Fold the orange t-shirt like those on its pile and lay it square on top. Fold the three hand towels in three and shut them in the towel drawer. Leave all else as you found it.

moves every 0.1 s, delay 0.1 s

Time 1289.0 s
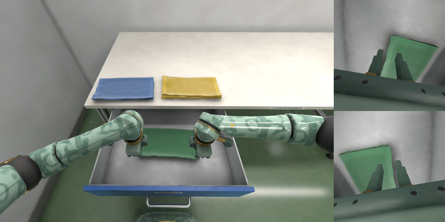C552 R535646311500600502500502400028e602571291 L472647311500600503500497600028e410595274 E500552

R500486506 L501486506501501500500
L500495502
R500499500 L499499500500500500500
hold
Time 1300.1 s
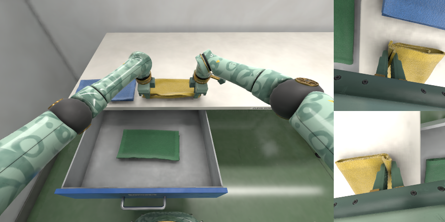C552 R539630376500598518502518402010e574560306 L477631375500599517499483599008e443572301 E500552

R500484503500499500500 L500484503
R500482503 L499482503500499500500
R500483504 L499482504501499500500
R500483505 L500483504
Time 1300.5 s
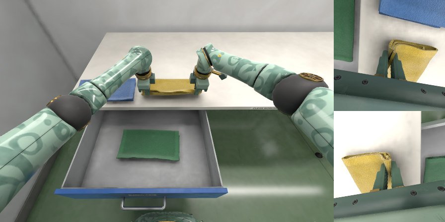C552 R539624378499598517503517402009e575556307 L477625376500599517497483598008e443569303 E500552

R500482505501500500500 L500482505
R501481504 L500482504501500500500
R501481504501500500500 L500482504
R500482504501500500500 L499481505
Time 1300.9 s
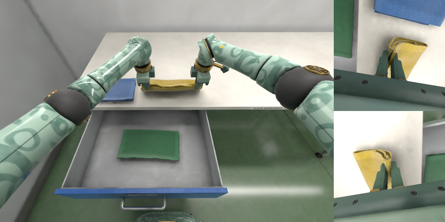C552 R539616380499598518503518402009e574552307 L477617378500598518497482598008e443566304 E500552

R500480505 L500480505501500500500
R500479504501501500500 L500479504
R500478503 L500478503501500501500
R500478503501500500500 L500478503501500501500
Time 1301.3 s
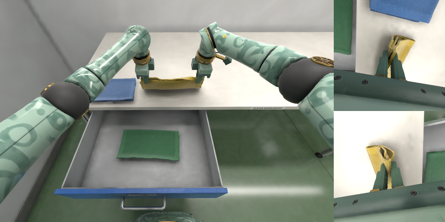C552 R539608382499598519502519402009e574548308 L477609380500598519497481598008e444561305 E500552

R501478503501500500500 L500478503
R500478503 L499478502501500500500
R500479499 L499478499
R499480494501500499500 L498480495
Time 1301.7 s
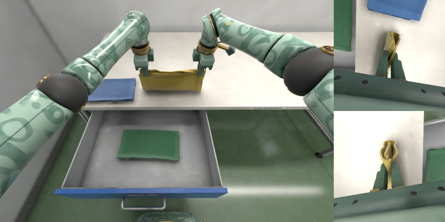C552 R539599383499598520502520402009e574543308 L477600381500598520497480598008e444557306 E500552

R499480491 L498480492501501500500
R499480491500501500500 L497480492
R499480491 L497480492
R498481490 L498481491
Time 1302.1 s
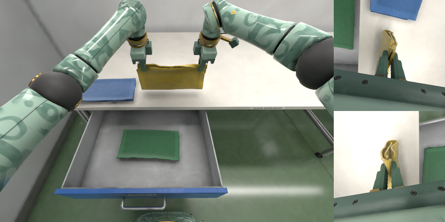C552 R538591380500598521502521402009e578538308 L476591378500598521498479598008e441557306 E500552

R499487486 L498487487
R499493482 L497494483e484505498
R499498480 L497499480
R498498480 L497499480
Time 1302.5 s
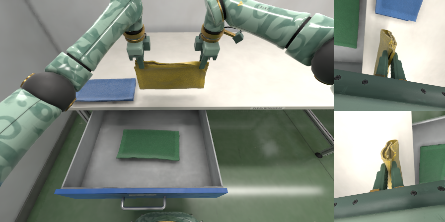C552 R538586374500598521502521402009e584536306 L475587373500598522498478598008e434558306 E500552

R499498480500501500500 L498499480499501501500
R499498480 L498499480
R499498480 L498499481
R499499480 L497500481
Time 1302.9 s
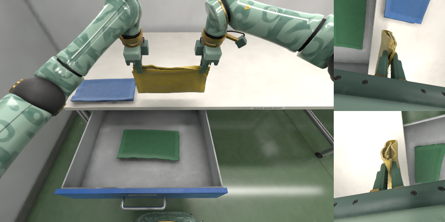C552 R537586366500598521501521402009e590536304 L475586365500598521499479598008e428560304 E500552

R498503480 L497503480
R498507480 L497508479
R499509480 L497510479
R499510479 L497510480
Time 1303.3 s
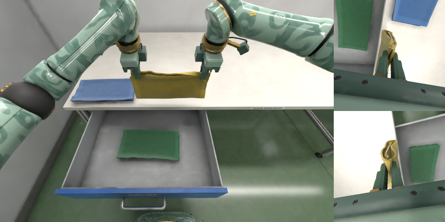C552 R536587357500598521501521402009e595537303 L474588357500598521499479598008e422562302 E500552

R498510479 L497510480
R498509481 L497510481
R499506488 L498506487500500500500
Le499505498
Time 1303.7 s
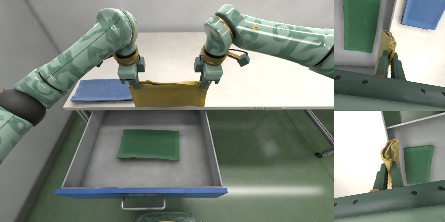C552 R535591350500598521501521402009e597539301 L473592349500598521499479598008e417565300 E500552

R501501499
hold
L499500500
hold
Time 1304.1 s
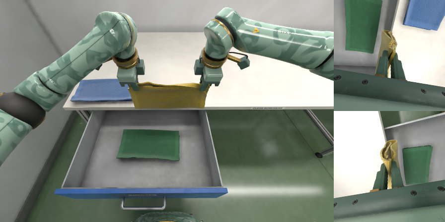C552 R535591349500598521501521402009e598539301 L473592348500598521499479598008e417566300 E500552

hold
hold
hold
hold
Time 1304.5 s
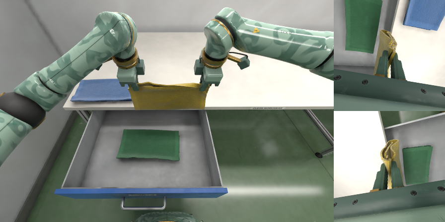C552 R535591349500598521501521402009e598539301 L473592348500598521499479598008e417566300 E500552

hold
hold
hold
hold
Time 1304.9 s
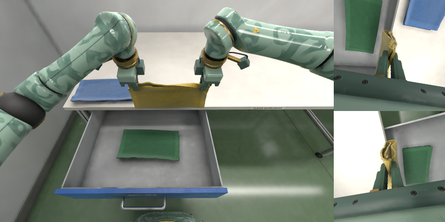C552 R535591349500598521501521402009e598539301 L473592348500598521499479598008e417566300 E500552

hold
hold
B500507500
B499520500
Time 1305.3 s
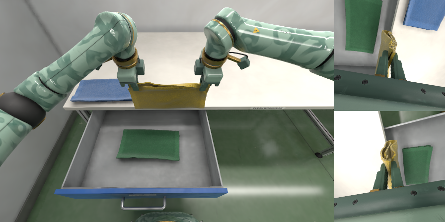C552 R535591349500598521501521402009e596539301 L473592348500598521499479598008e416566300 E500552

B497534500
B497541501
B497542501
B497537501
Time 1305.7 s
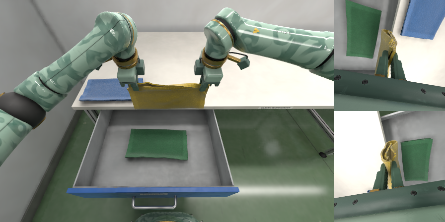C552 R535591349500598521501521402009e596539301 L473592348500598521499479598008e416566300 E500552

B498525500
hold
hold
hold
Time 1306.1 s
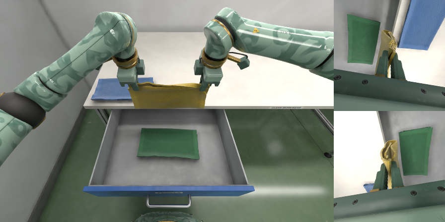C552 R535591349500598521501521402009e598539301 L473592348500598521499479598008e418566300 E500552

hold
hold
hold
hold
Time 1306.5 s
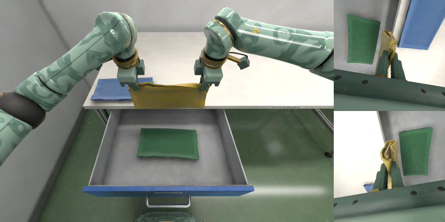C552 R535592349500598521501521402009e598539301 L473592348500598521499479598008e418566300 E500552

R500499499500500500500 L500499499500500500500
hold
hold
R501500500 L500500500
